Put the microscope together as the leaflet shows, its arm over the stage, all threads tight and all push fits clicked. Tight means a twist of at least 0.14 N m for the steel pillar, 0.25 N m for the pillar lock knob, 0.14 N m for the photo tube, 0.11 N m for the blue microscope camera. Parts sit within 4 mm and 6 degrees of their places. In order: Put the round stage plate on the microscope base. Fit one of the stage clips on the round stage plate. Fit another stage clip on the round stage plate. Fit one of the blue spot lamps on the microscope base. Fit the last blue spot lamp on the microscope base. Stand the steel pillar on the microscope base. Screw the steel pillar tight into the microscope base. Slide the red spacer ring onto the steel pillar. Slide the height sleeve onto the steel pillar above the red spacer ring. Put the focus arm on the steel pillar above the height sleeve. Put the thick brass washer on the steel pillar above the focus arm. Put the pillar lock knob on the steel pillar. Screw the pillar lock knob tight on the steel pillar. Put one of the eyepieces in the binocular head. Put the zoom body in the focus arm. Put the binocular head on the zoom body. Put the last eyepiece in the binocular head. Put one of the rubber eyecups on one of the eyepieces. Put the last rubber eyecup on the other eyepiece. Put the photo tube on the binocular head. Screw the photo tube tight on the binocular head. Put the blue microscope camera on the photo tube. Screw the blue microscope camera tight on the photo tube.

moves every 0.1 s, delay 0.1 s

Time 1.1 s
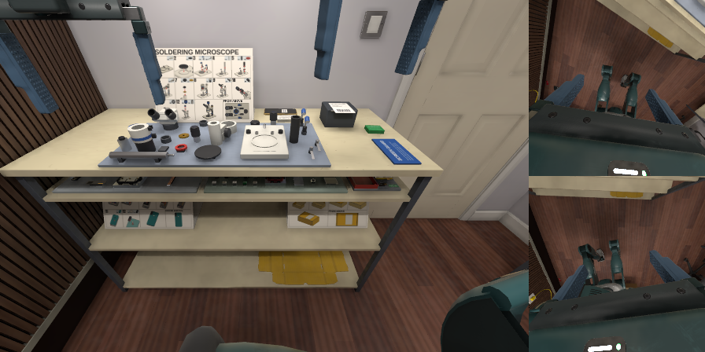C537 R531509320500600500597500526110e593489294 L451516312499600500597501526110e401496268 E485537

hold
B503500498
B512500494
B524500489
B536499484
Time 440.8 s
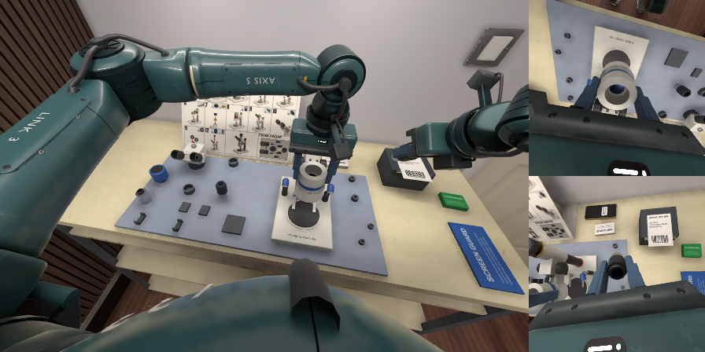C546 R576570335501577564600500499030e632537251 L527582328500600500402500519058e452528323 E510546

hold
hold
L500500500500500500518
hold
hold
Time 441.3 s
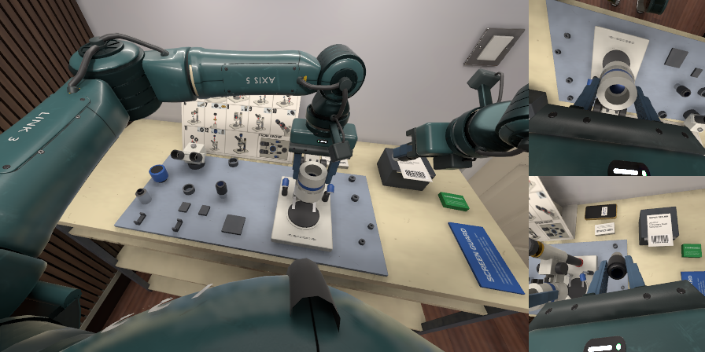C546 R576570335501577564600500499030e632537251 L527582328500600500402500519063e452528323 E510546

hold
hold
hold
L500497500
L500493500
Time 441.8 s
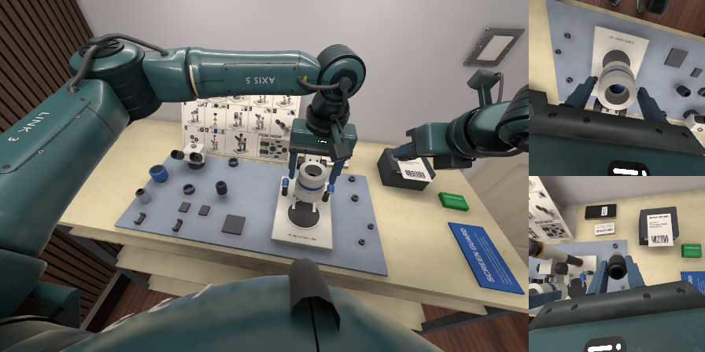C546 R576570335501577564600500499030e632537251 L527582328500600500402500519076e452528323 E510546

L499485501
L498478502
L493476505
L487478508
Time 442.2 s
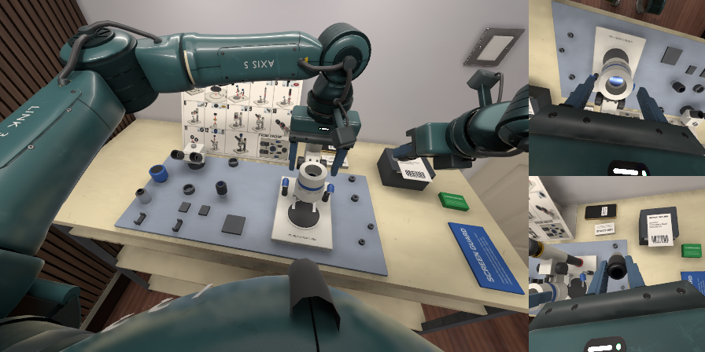C546 R576570335501577564600500499030e632537251 L526574329500600500402500520076e451525322 E510546

L476488515
L466497522
L461503524
L461504523
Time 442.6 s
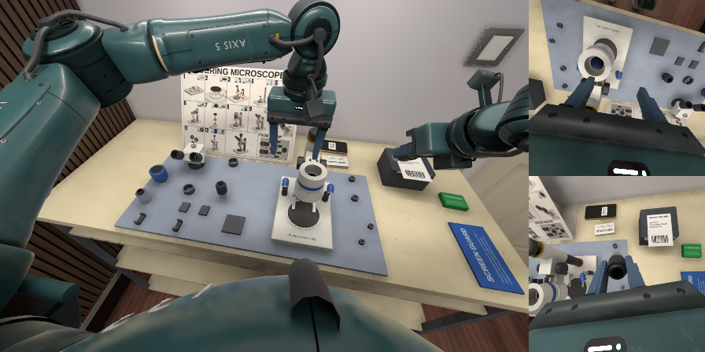C546 R576570335501577564600500499030e632537251 L515570336501600500402501519076e443523322 E510546

L461504523
L461505523500499500500
L461506524
L462507525
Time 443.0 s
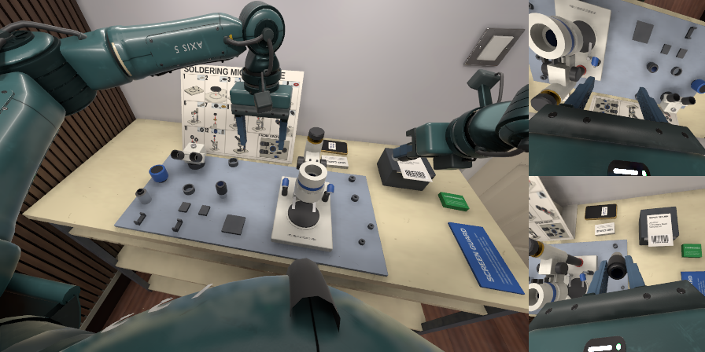C546 R576570335501577564600500499030e632537251 L498572346501600500402501519076e429525321 E510546

L463509524
L464512523
L465515524
L466516524
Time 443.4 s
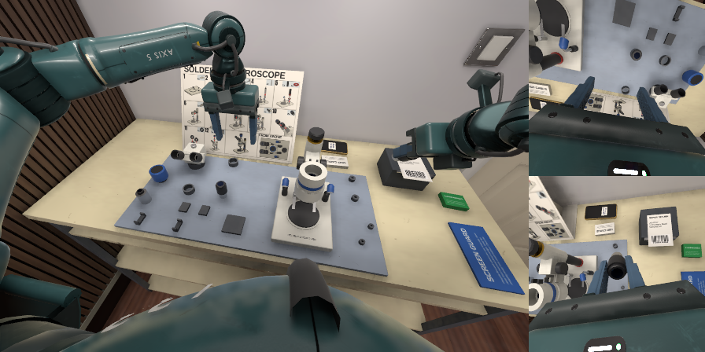C546 R576570335501577564600500499030e632537251 L482577356501600499402501519076e418529318 E510546

L466518524
L466519524
L465518525
L465517524
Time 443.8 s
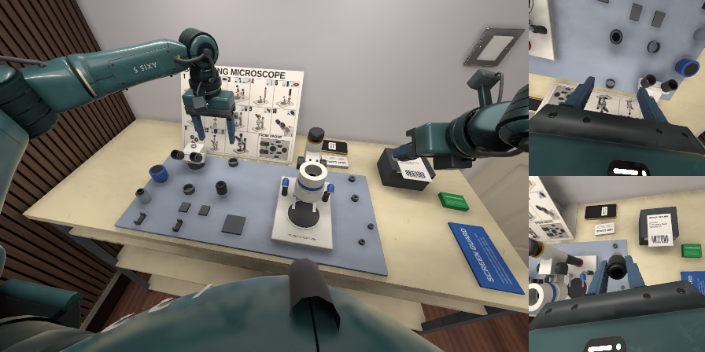C546 R576570335501577564600500499030e632537251 L467584367501600499402501519076e412533316 E510546

L465518524
L464519523
L464519522
L467520521
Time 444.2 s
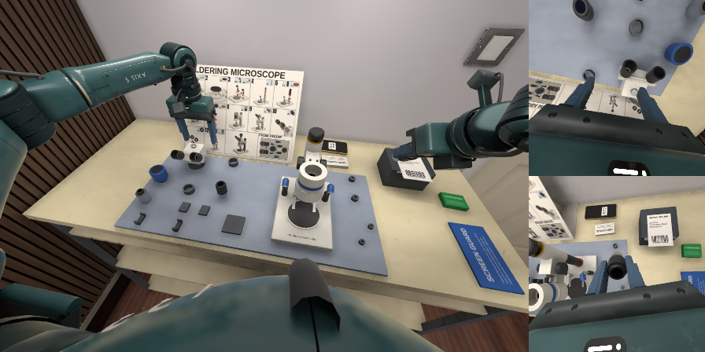C546 R576570335501577564600500499030e632537251 L451592377501600499402501519076e409537315 E510546

L475523517
L484526511
L493526505
L498524501
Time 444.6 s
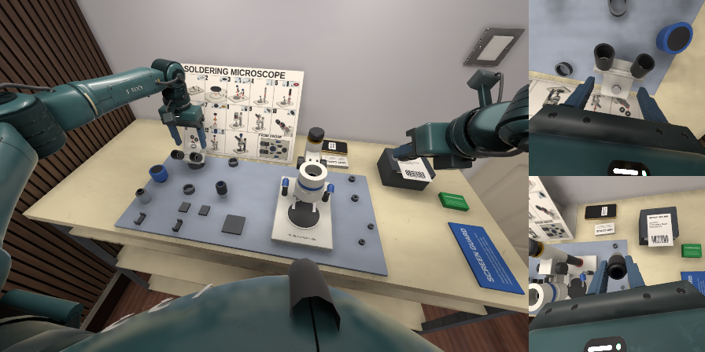C546 R576570335501577564600500499030e632537251 L441603384501600499402501519076e410541315 E510546

L500519500
L500515500
L500515499
hold
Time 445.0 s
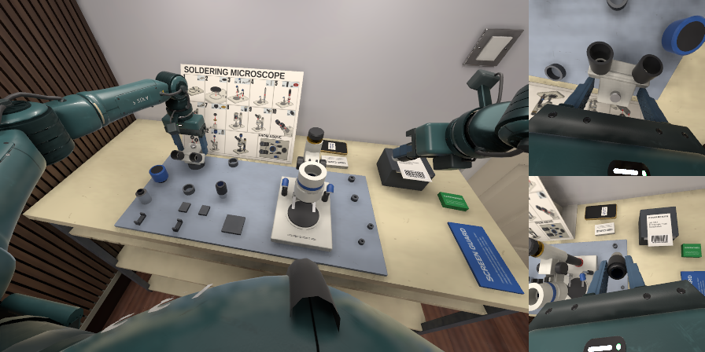C546 R576570336501577564600500499030e631537251 L441610384500600500402500519076e411545316 E510546

L500500499
hold
hold
L501500501
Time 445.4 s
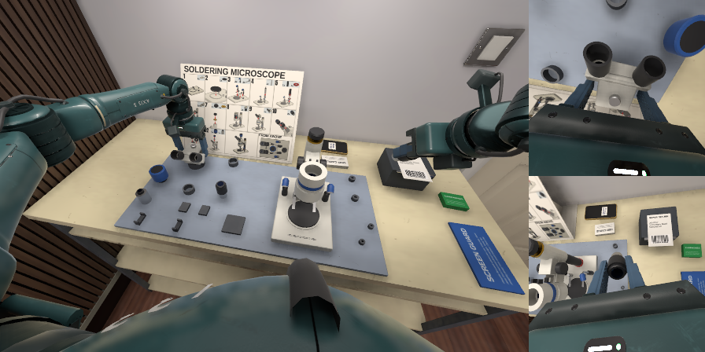C546 R576570335501577564600500499030e632537251 L441611384501600500402501519076e411545316 E510546

L501500502
L501501503
L501502504
L501503503
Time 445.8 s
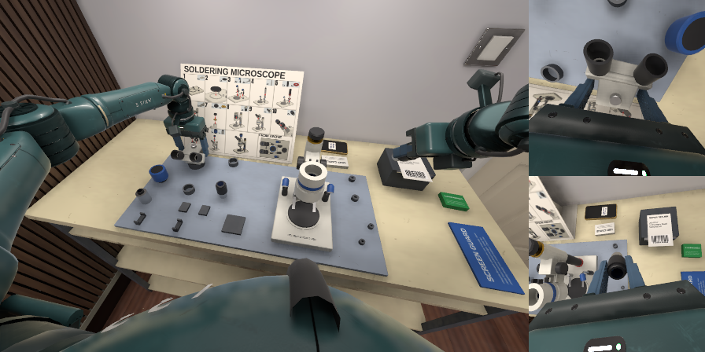C546 R576570335501577564600500499030e632537251 L442611385501600500402501519076e412546316 E510546

L501504502
L501504502
L500504501
hold
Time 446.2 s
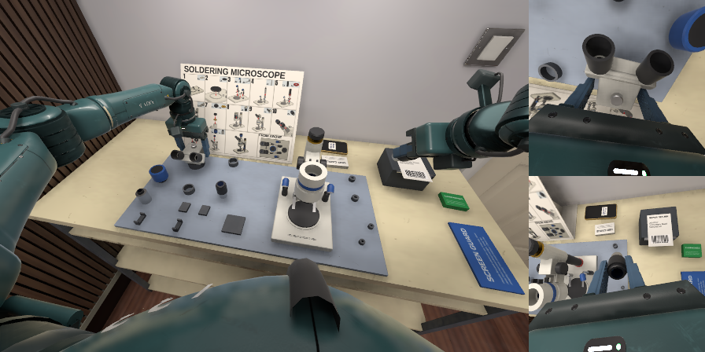C546 R576570335501577564600500499030e632537251 L442612386501600500402501519076e414546317 E510546

hold
hold
L500500500500500500460
L500500501500500500460
L500500500500500500460
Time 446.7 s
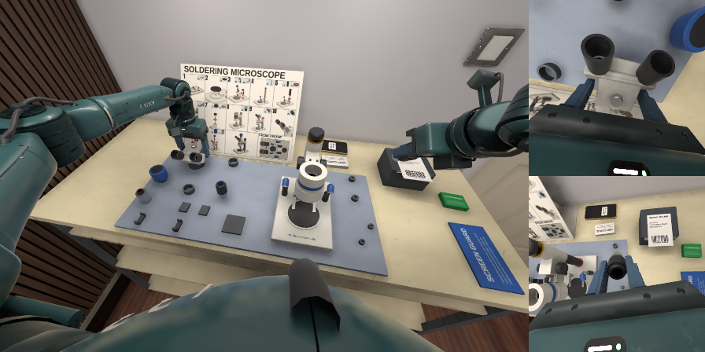C546 R576570335501577564600500499030e632537251 L442613386501600500402501519071e414547317 E510546

L500500500500500500460
L500500500500500500490
L500500500500500500490
L500500500500500500490
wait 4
L500494500
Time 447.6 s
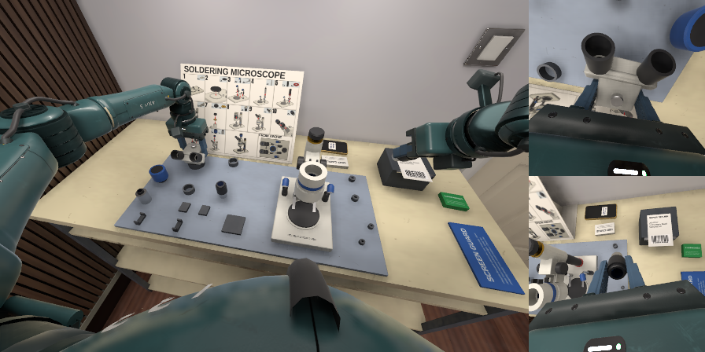C546 R576570335501577564600500499030e632537251 L442613386501600500402501519058e414547317 E510546

L500488500
L500479500
L500473500
L501467499e498481501
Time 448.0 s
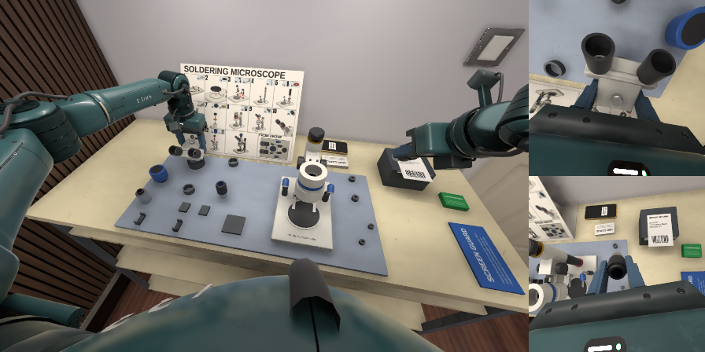C546 R576570335501577564600500499030e632537251 L442607386501600500402501519058e413545317 E510546

L504464497
L509464493
L516467487
L523472481
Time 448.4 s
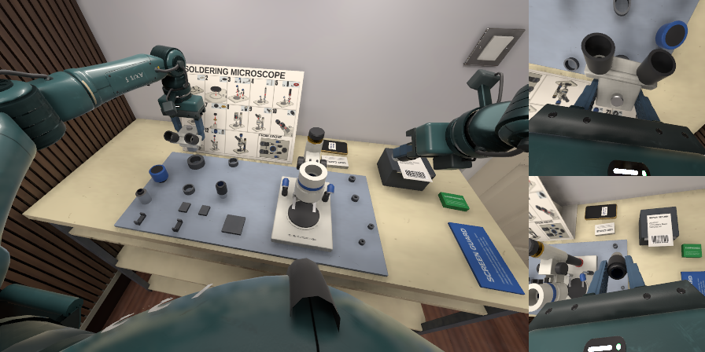C546 R576570335501577564600500499030e632537251 L445593384501600500402501519058e412537316 E510546

L529476477
L532478474
L532479472499500500500
L532479472
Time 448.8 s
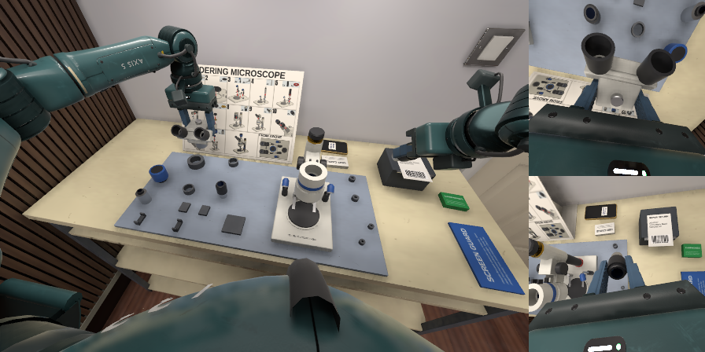C546 R576570335501577564600500499030e632537251 L457583374500600500402500519058e410533315 E510546

L532479473
L531479474
L530480473
L530480474
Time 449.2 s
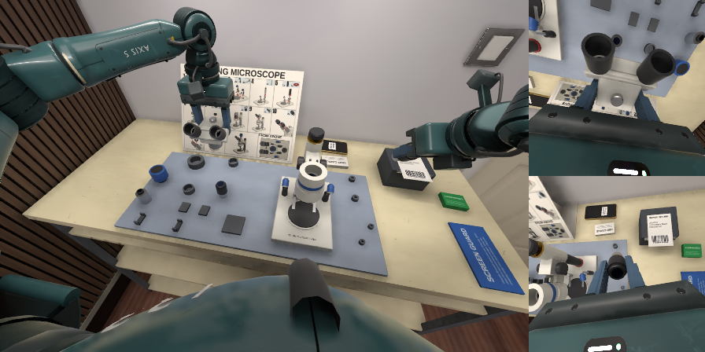C546 R576570335501577564600500499030e632537251 L471574362500600500402500518058e412529315 E510546

L531480475
L533481475
L533483476
L535488477
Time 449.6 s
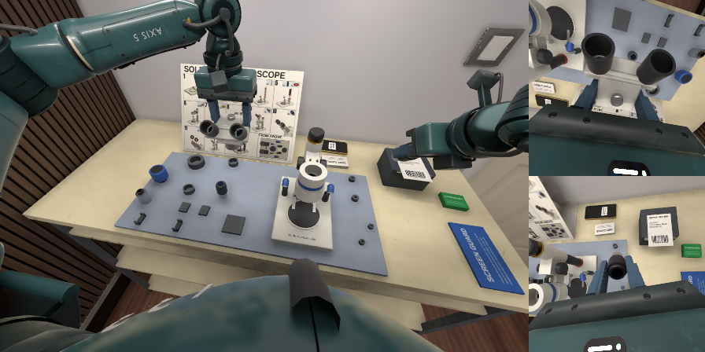C546 R576570335501577564600500499030e632537251 L484567351500600500402500519058e417525317 E510546

L539492478
L541495480e530491506
L541495482500501500500e532491505
L540496481e532493504
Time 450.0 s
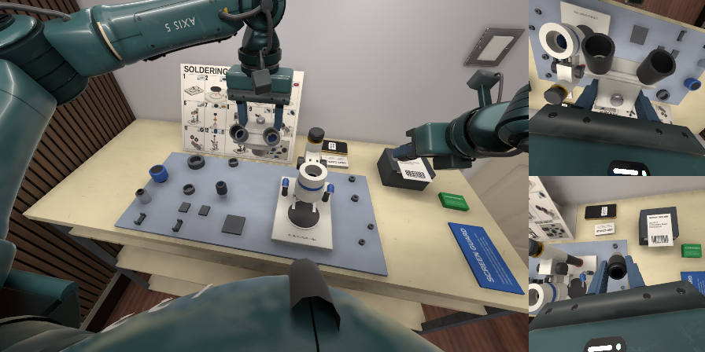C546 R576570335501577564600500499030e632537251 L501564342500600500402500519058e429521320 E510546

L539497481e533495502
L537497483e533496501
L536497485e532497500
L531498488e527497499
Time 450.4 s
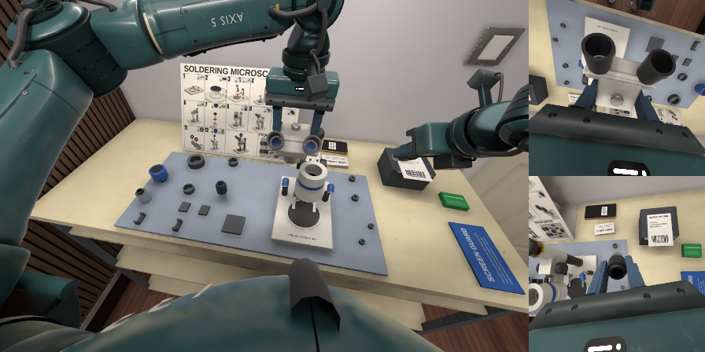C546 R576569335501577564600500499030e632537251 L518562334500600500402500519058e443519321 E510546

L523501491e521499498
L515504495e513501499
L509505497
L503504499
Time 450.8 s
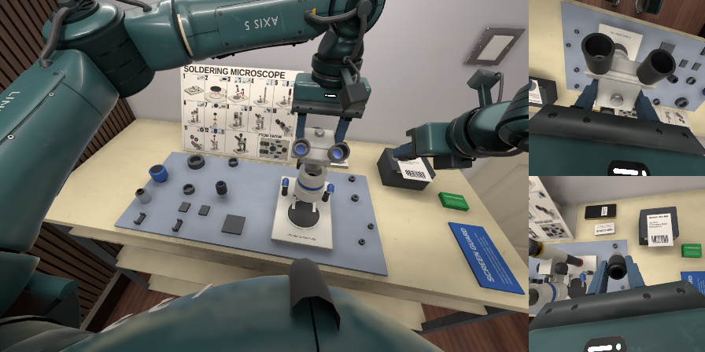C546 R576569335501577564600500499030e632537251 L527564331500600500402500519058e453518321 E510546

L501501499
hold
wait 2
L499499500
hold
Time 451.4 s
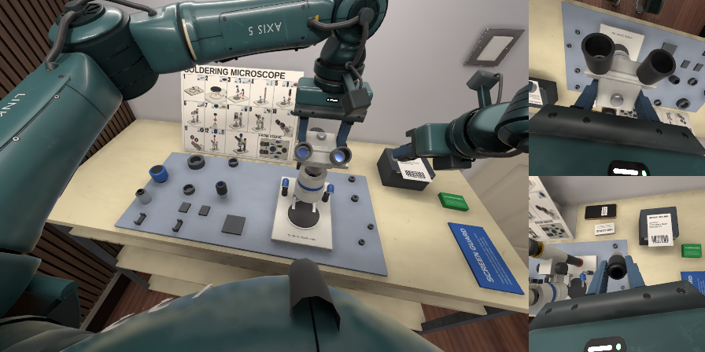C546 R576570335501577564600500499030e632537251 L528565331500600500402500519058e454519321 E510546

L499500500
L499501499
L500502499
L500503500
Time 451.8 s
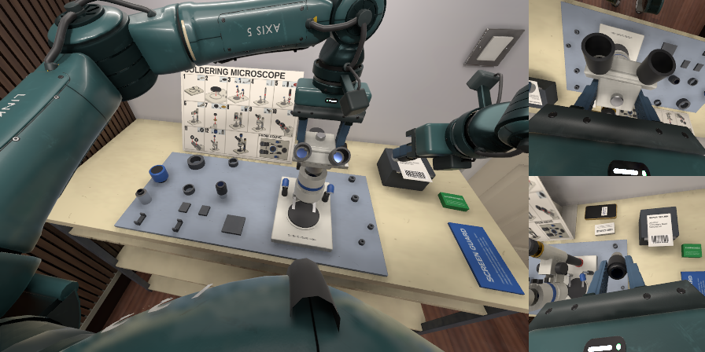C546 R576570335501577564600500499030e632537251 L527565331500600500402500519058e453519321 E510546

L500502500
L500501500
L500501500
L500501499
